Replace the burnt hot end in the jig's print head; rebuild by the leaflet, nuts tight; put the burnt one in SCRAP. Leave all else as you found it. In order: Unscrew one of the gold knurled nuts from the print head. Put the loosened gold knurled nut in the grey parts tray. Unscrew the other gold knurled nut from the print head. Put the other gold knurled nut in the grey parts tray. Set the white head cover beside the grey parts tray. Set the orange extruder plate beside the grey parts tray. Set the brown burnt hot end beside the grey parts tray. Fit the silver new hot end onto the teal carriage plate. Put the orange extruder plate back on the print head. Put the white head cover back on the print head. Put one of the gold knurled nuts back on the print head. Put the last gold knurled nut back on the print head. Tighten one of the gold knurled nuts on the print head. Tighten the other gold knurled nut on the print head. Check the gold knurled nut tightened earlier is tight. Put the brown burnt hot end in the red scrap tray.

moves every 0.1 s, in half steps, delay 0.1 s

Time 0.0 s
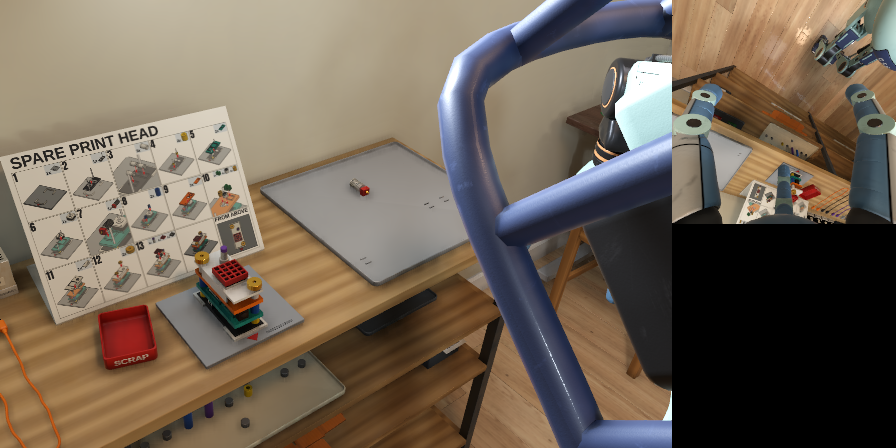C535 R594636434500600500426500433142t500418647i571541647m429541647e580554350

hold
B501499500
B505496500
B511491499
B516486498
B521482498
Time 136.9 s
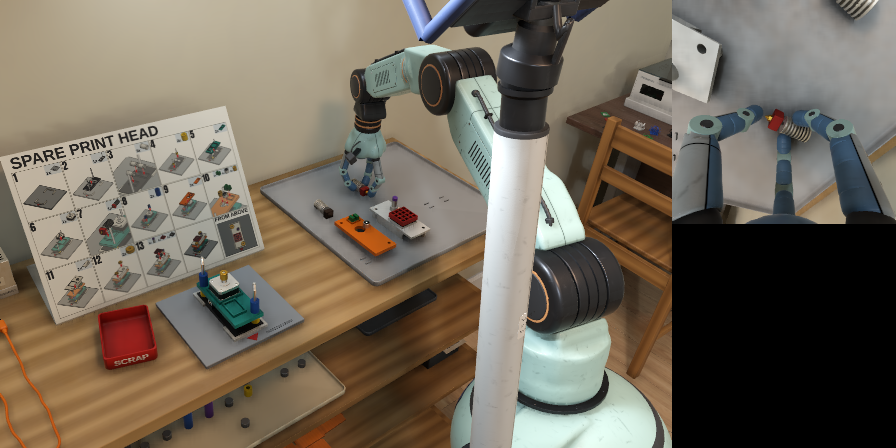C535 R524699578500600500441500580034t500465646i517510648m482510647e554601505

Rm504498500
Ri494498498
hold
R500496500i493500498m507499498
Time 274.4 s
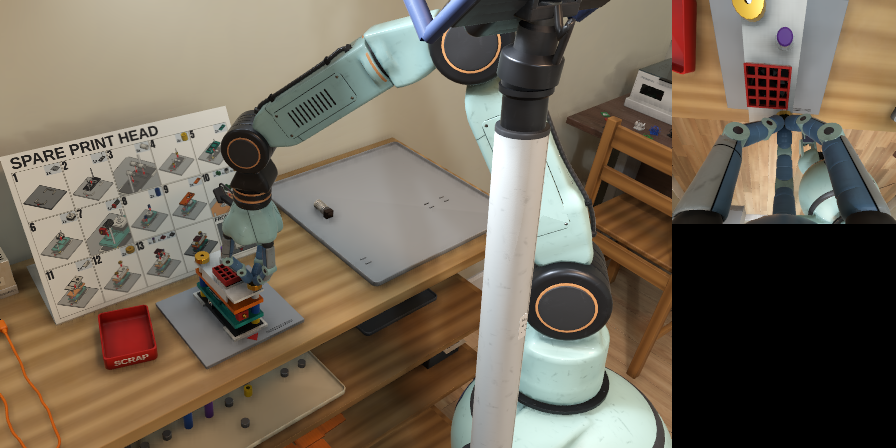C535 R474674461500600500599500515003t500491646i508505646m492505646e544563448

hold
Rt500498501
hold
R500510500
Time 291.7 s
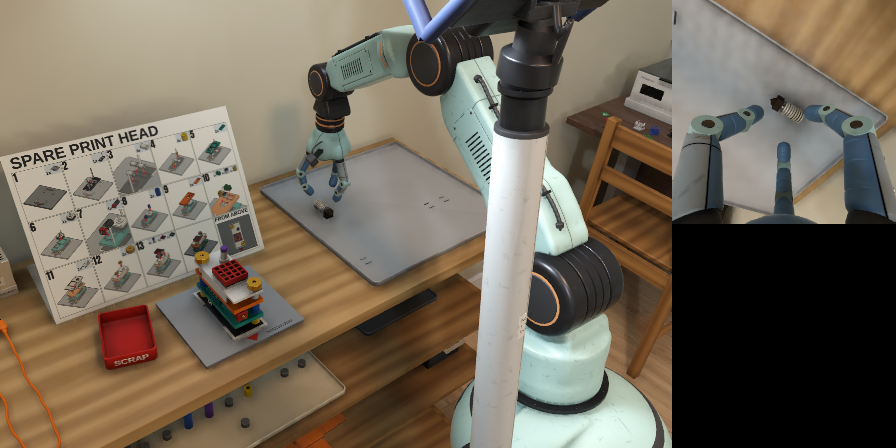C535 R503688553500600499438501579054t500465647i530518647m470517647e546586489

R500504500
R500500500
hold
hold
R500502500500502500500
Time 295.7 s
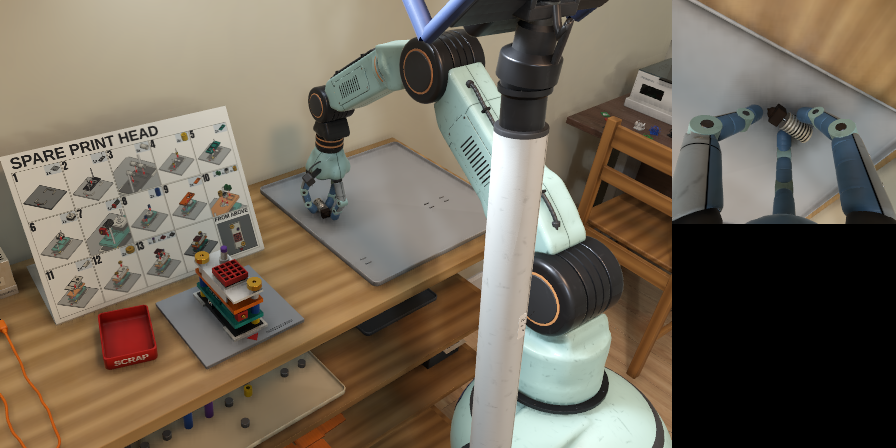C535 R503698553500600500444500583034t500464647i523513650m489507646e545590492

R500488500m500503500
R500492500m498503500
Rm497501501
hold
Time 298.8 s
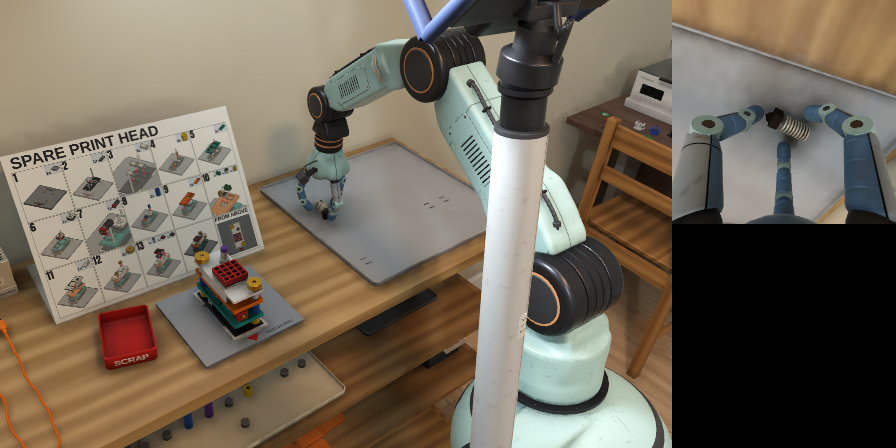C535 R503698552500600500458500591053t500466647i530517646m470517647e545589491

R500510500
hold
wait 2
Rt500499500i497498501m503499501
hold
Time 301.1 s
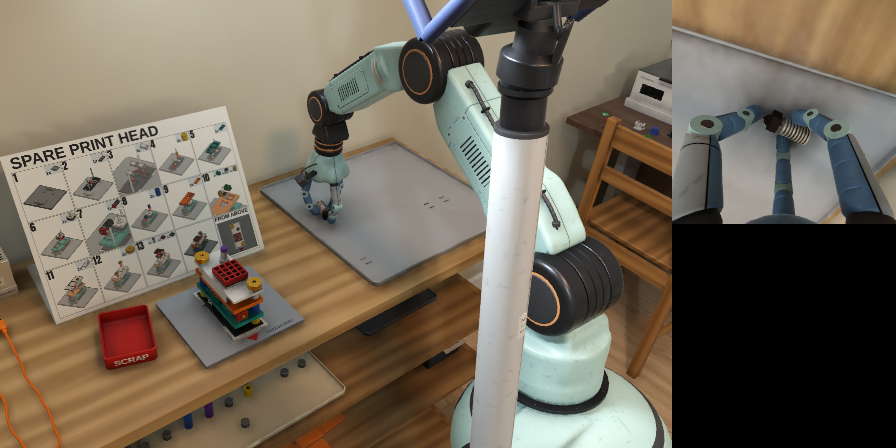C535 R503700552500600500459500591034t500465647i517509649m482509649e544590492

Rm504500499
R500496500i496500499
R500492500
R500488500
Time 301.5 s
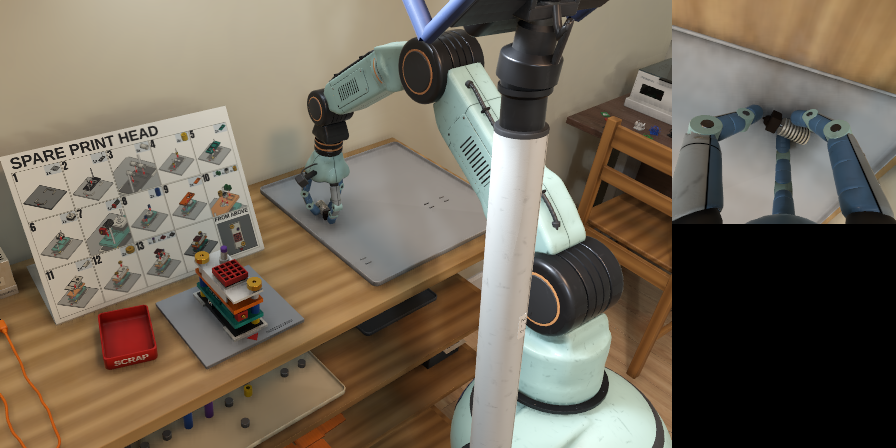C535 R503700552500600500459500591033t500465647i516508648m482509649e544590492

R500486500
R500484500
R500486500
hold
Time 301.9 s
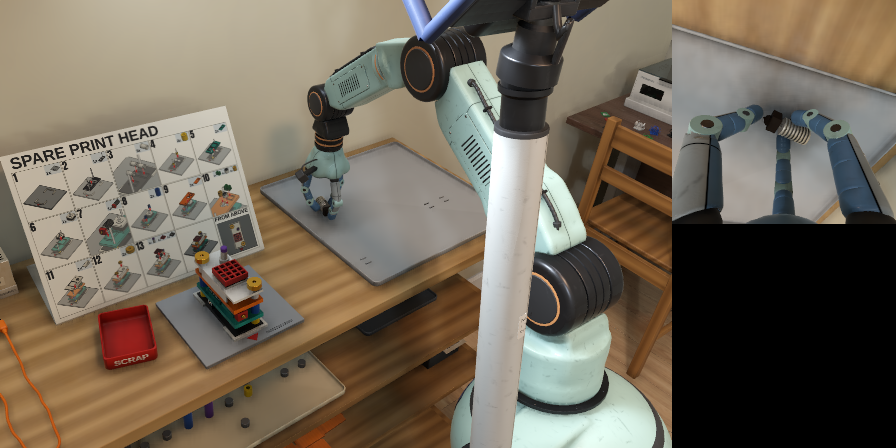C535 R503697552500600500459500591034t500465647i516509649m482509649e545589491

R500498500
hold
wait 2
R500490500
R500474500
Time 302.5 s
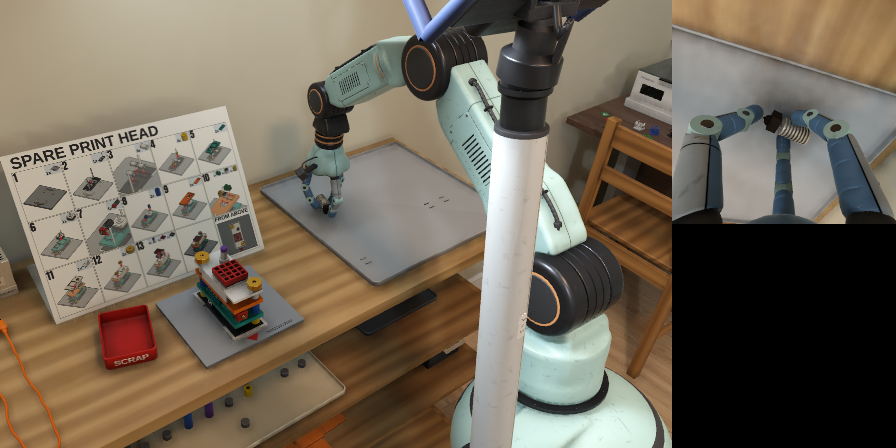C535 R503696552500600500459500591034t500465647i516509649m482509649e545588490

R500450500
R499430496
R489422480
R475424460
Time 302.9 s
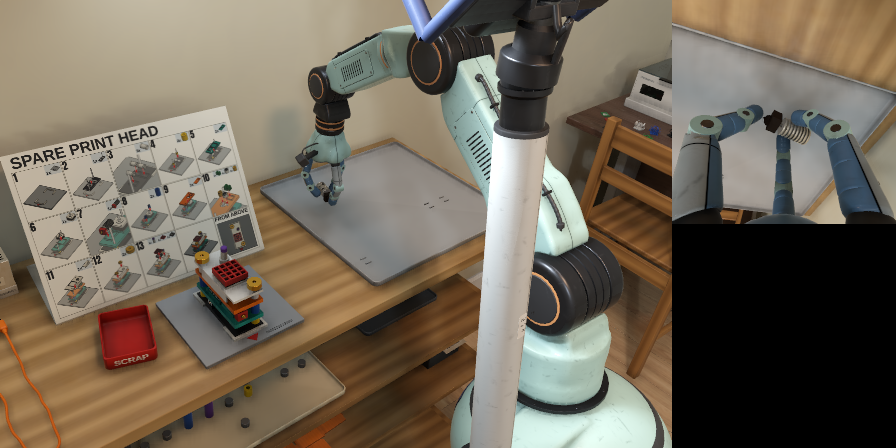C535 R503686552500600500459500591034t500465647i516509649m482509649e547584488

R461444438500502500500
R449466418
R447478412
R445478411
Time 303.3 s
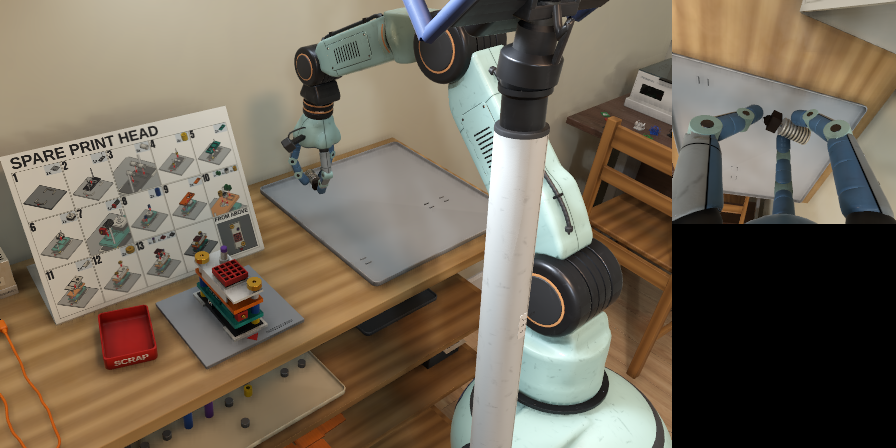C535 R495674539500600501460499591034t500465647i516509649m482509649e547575478

R447478412499502499500
R445478411
R445478411
R447480415499502501500
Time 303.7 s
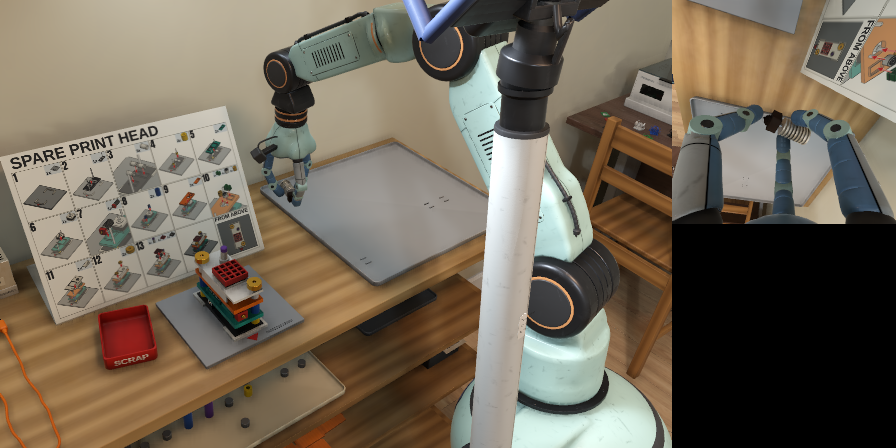C535 R483669519500600501461499592034t500465647i516509649m482509649e545570468

R442480413
R440482413
R435486415
R431492422499502501500
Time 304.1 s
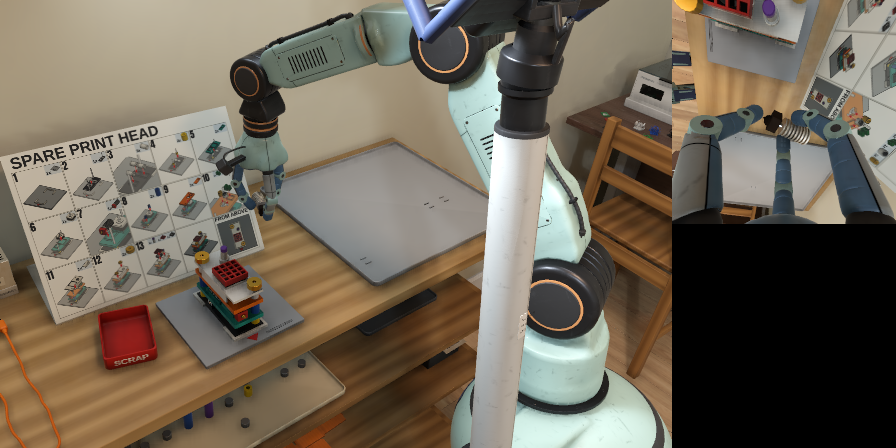C535 R471664499500600501461499592034t500465647i516509649m482509649e542569460

R428496425
R424498426
R420500428500502500500
R421502429
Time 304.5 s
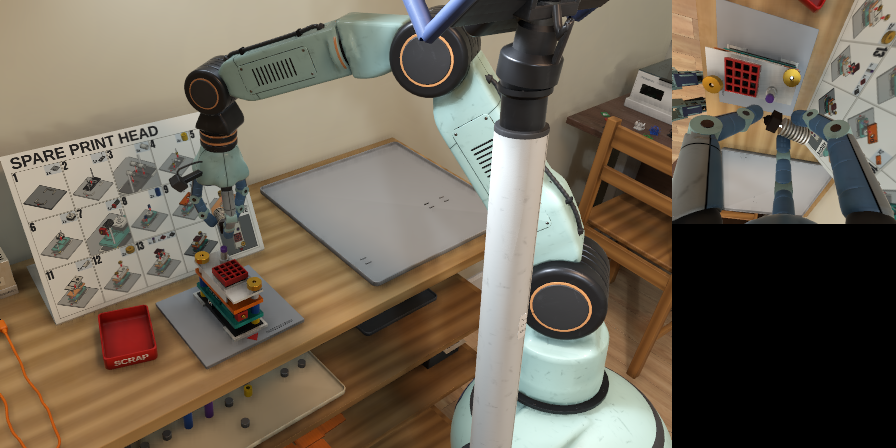C535 R456663482500600500462500593034t500465647i516509649m482509649e534572455

R421506429
R424514432499502501500
R427530437
R430548443
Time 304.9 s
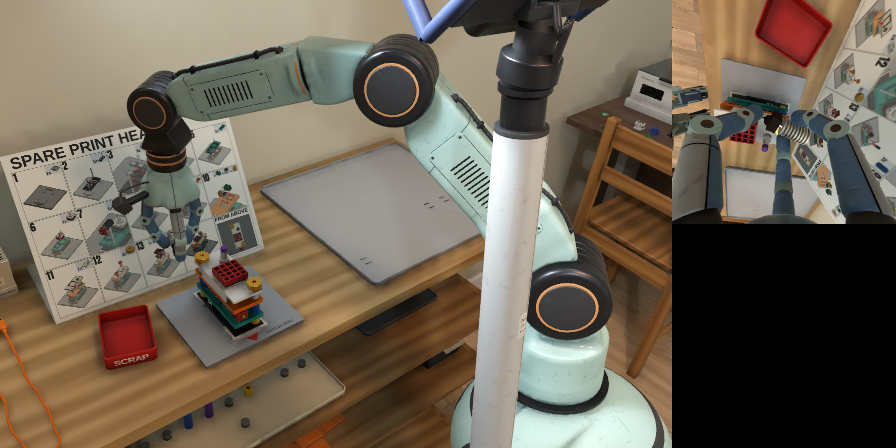C535 R439664466500600500464500593034t500465647i516509649m482509649e522581450

R437562447
R442572453
R461574469
R479570484
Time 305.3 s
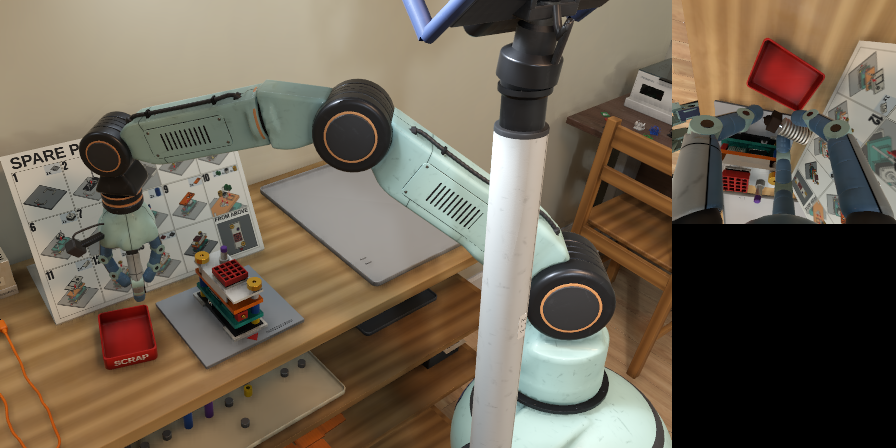C535 R426675455501600500464500593034t500465647i516509649m482509649e509596445

R492552494
R497532500
R500516500
hold
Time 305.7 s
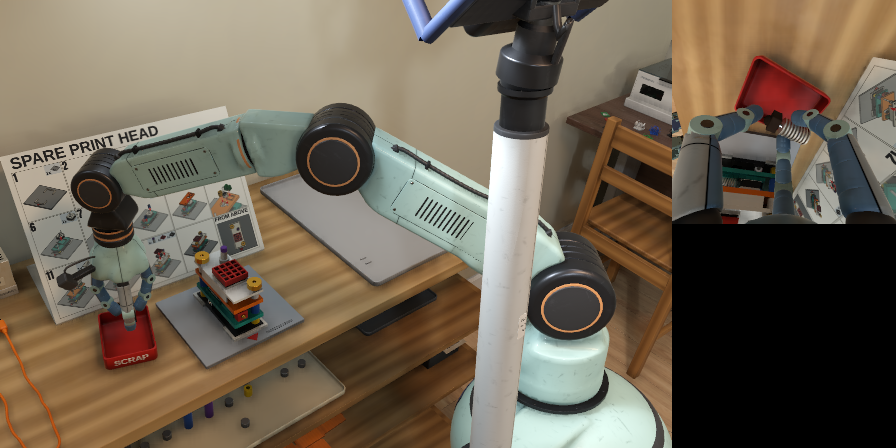C535 R422688452500600500464500593034t500465647i516509649m482509649e505603444

hold
R501500501500502500500
hold
R500500500
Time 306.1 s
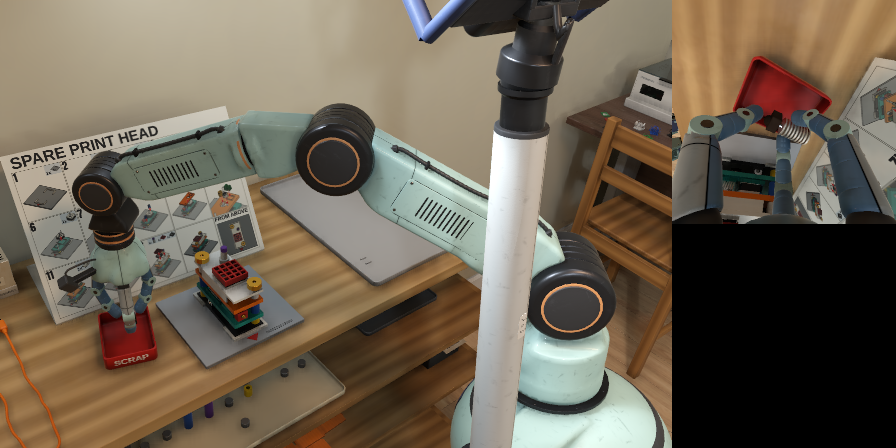C535 R422690452500600500465500593034t500465647i516509649m482509649e505603444

hold
hold
R496504496500498500500
R492510491500496500500
R493526493
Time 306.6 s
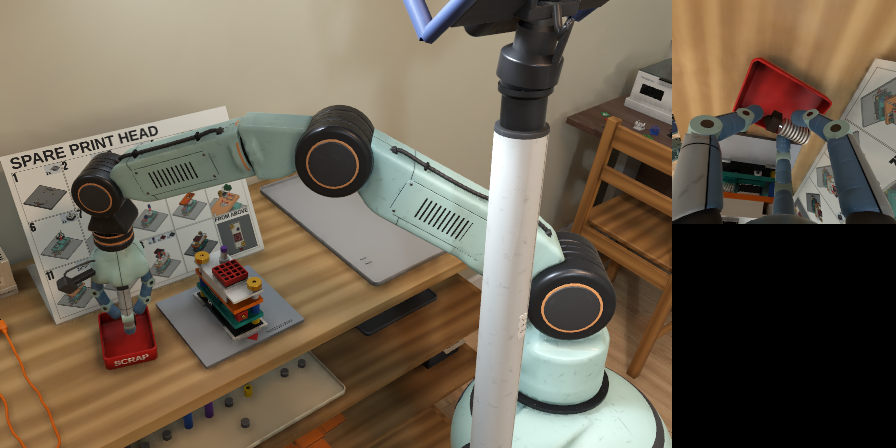C535 R421690451500600500464500593034t500465647i516509649m482509649e505603444

R496538499
R499538501
R500528500
R501518499
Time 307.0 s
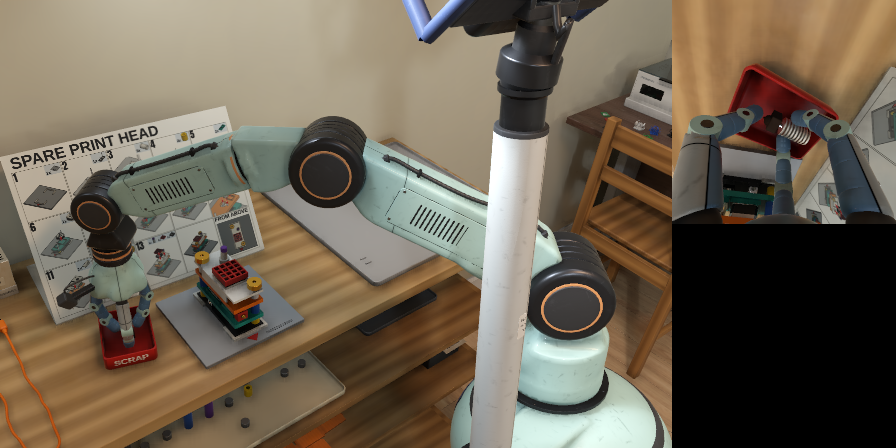C535 R420698451500600500463500593034t500465647i516509649m482509649e503607444

R500514500
hold
hold
hold
